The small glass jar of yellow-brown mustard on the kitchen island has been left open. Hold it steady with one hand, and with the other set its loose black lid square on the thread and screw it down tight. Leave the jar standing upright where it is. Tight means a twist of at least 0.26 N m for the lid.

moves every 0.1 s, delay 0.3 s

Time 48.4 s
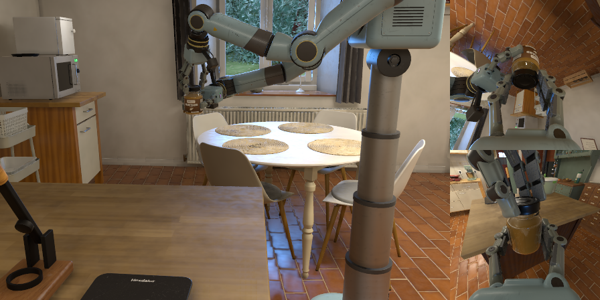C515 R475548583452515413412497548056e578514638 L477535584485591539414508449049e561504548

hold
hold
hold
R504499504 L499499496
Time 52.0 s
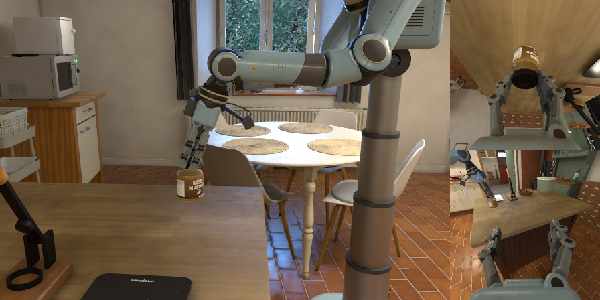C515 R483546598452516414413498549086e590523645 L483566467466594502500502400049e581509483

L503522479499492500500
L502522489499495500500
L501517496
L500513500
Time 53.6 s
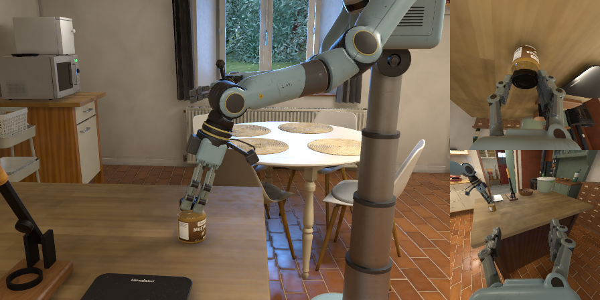C515 R484546598452515414413498549086e590523644 L485582452466594495516500401055e575506484

hold
L501495500
L502489501
L504480501
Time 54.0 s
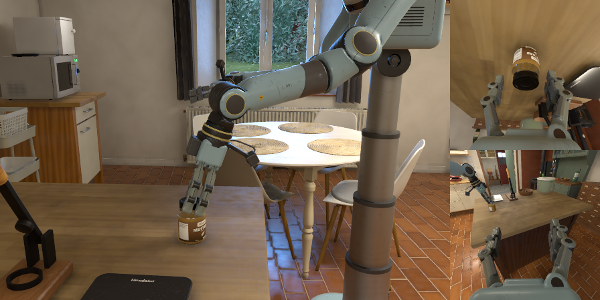C515 R484545598452515414413498549086e590523645 L485582452466594495516500401076e575505484

L505471501
L506466501
L507465501
L506470502
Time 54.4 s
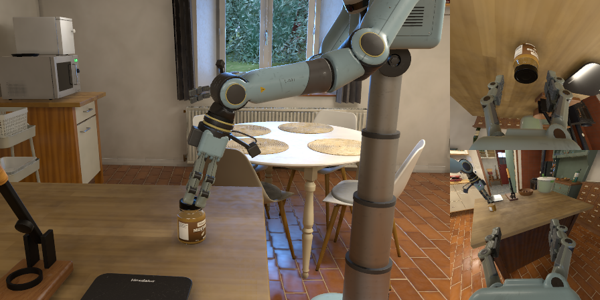C515 R484546598452515414413498549086e590523645 L486574453466594495516500401076e580507481

L504478501
L502487501
hold
L500498500
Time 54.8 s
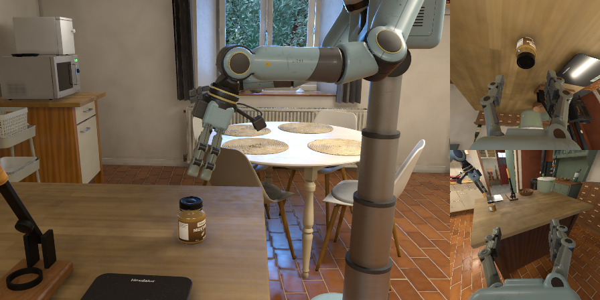C515 R484545598452515414413498549086e590523645 L489561453466594494516500401076e586506475

hold
hold
hold
hold
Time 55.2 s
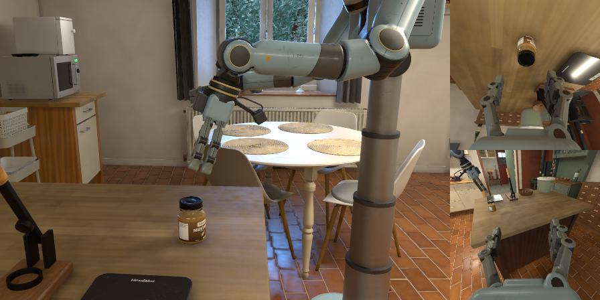C515 R484546598452516414413498549086e590523645 L489560453466594495516500401076e586505474

hold
hold
hold
hold
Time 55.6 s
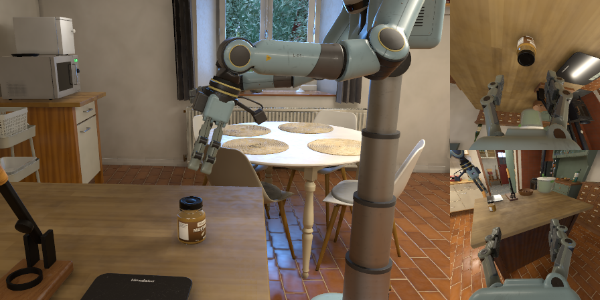C515 R484546598452516414413498549086e590523644 L489560453466594495516500401076e586505474

hold
hold
hold
hold
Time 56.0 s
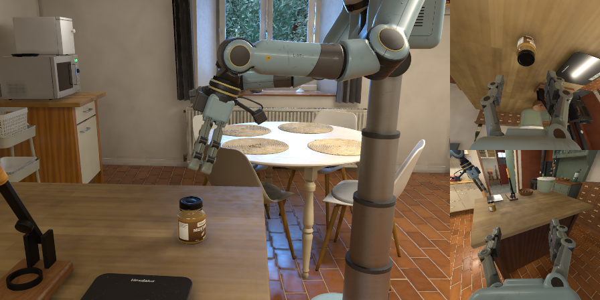C515 R484545598452516414413498549086e590523644 L489560453466594495516500401076e586505474

hold
hold
hold
hold
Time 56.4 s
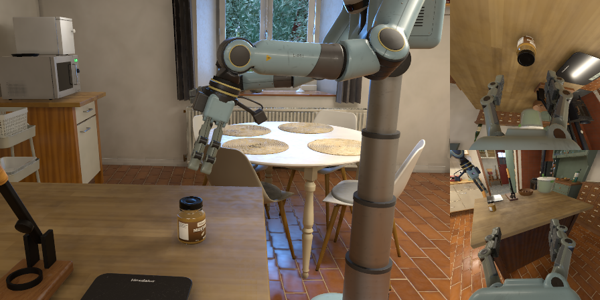C515 R484545598452515414413498549086e590523644 L489560453466594495516500401076e586505474

done
